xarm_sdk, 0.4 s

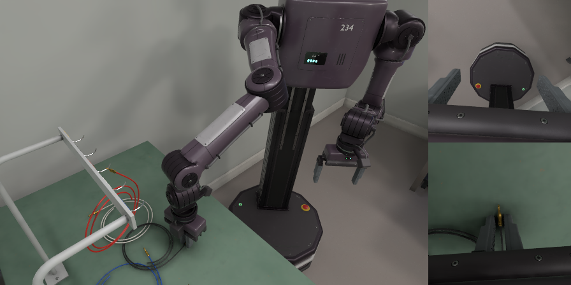R 533 -401 12, 0 0 -100, 54 84 0, 12. L 357 48 119, 0 0 -100, 0 -100 0, 110. Camera 1002 -313 741, -79 -3 -61, -5 100 2
right.set_servo_cartesian([532.7, -400.6, 12.1, -180.0, -0.2, 147.3])
right.set_gripper_position(95)
left.set_servo_cartesian([356.7, 47.6, 119.3, -179.9, 0.1, 0.0])
left.set_gripper_position(850)

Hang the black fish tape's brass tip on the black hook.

right.set_servo_cartesian([531.8, -401.1, 17.9, -180.0, -0.2, 147.3])
right.set_gripper_position(0)
left.set_servo_cartesian([357.0, 47.3, 119.4, -179.9, 0.1, 0.0])
